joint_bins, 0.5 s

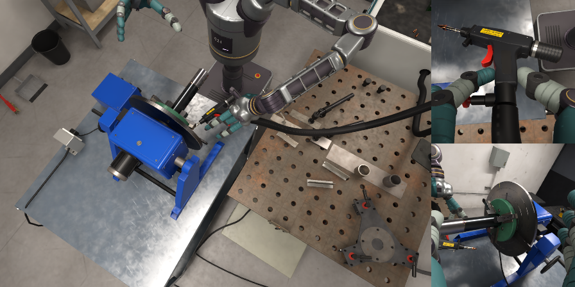R joints 17 0 -2 142 94 62 -83, 578 -82 1478, 61 79 -7, 76 -55 36, 202, tips 0 -119 232, 37 116 235, 0 116 235, -37 116 235. L joints -103 -61 -100 105 -51 68 12, 594 312 1120, 3 -54 -84, -99 8 -8, 32, tips 0 36 231, 37 -139 226, 0 -24 234, -37 -127 231. Torso joints 254. Camera 1091 592 2332, -25 -20 -95, -53 85 -4

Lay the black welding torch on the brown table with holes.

128 128 128 128 128 128 128 255 128 128 128 128 128 128 128 128 128 128 128 128 129 127 131 126 128 132 128 22 128 128 128 128 128 128 128 128 128 128 130 129 128
